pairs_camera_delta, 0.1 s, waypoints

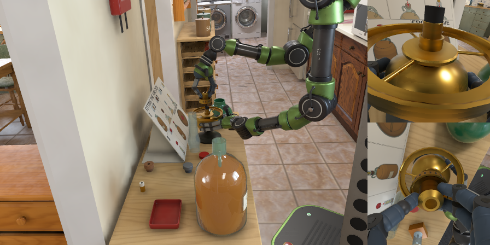R 98 -132 1534, 8 90 43, 95 -20 26, 22, tips 0 -19 144, 12 20 146, -12 20 146. L 124 -4 1584, -78 0 62, 57 -40 72, 101, tips 0 58 145, 12 -58 147, -12 -63 146. Base. Camera 777, -7 -90 -43

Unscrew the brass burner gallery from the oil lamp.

R: position x=-50 y=-36 z=+83 rotation rx=-0.1 ry=-0.5 rz=-0.2 grip=-15 thumb thumb_x=+0 thumb_y=+17 thumb_z=-6 index index_x=+0 index_y=-16 index_z=-6 middle middle_x=+0 middle_y=-16 middle_z=-6 | L: position x=+1 y=+1 z=+1 rotation rx=-0.5 ry=-0.1 rz=-0.2 grip=+10 thumb thumb_x=+0 thumb_y=+5 thumb_z=+0 index index_x=+0 index_y=-6 index_z=+0 middle middle_x=+0 middle_y=-6 middle_z=+0 | base forward=-1 left=+0 turn_left=+0.0
